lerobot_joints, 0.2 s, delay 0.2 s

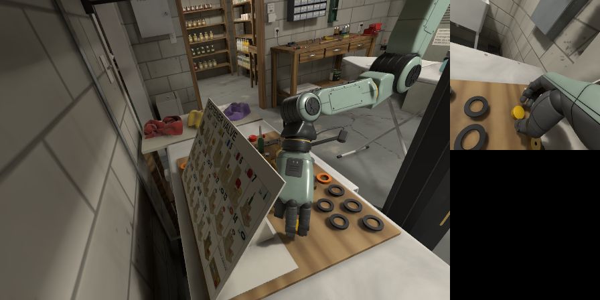R joints -38 12 84 27 -67 -46, 445 418 49, 0 3 -100, 17 98 3, 40, tips 19 26 148, 31 86 150, 8 86 150, -13 48 80. Torso joints 806. Base. Camera 499 752 476, 24 -80 -55, -97 -20 -13
{"j1.pos": -38.4, "j2.pos": 11.6, "j3.pos": 83.9, "j4.pos": 26.9, "j5.pos": -67.2, "j6.pos": -45.9, "grip.pos": 35, "thumb_x.pos": 19.0, "thumb_y.pos": 26.4, "thumb_z.pos": 148.4, "index_x.pos": 31.0, "index_y.pos": 85.8, "index_z.pos": 149.9, "middle_x.pos": 8.3, "middle_y.pos": 86.1, "middle_z.pos": 149.7, "ring_x.pos": -13.5, "ring_y.pos": 48.3, "ring_z.pos": 79.6, "t1.pos": 806.0, "forward.pos": 0.0, "left.pos": 0.0, "turn_left.pos": 0.0}

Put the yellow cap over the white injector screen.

{"j1.pos": -38.8, "j2.pos": 11.4, "j3.pos": 81.1, "j4.pos": 27.3, "j5.pos": -64.2, "j6.pos": -47.0, "grip.pos": 27, "thumb_x.pos": 19.0, "thumb_y.pos": 31.4, "thumb_z.pos": 148.4, "index_x.pos": 31.0, "index_y.pos": 80.8, "index_z.pos": 149.9, "middle_x.pos": 8.3, "middle_y.pos": 81.1, "middle_z.pos": 149.7, "ring_x.pos": -13.5, "ring_y.pos": 48.5, "ring_z.pos": 78.8, "t1.pos": 806.0, "forward.pos": 0.1, "left.pos": 0.0, "turn_left.pos": 0.0}
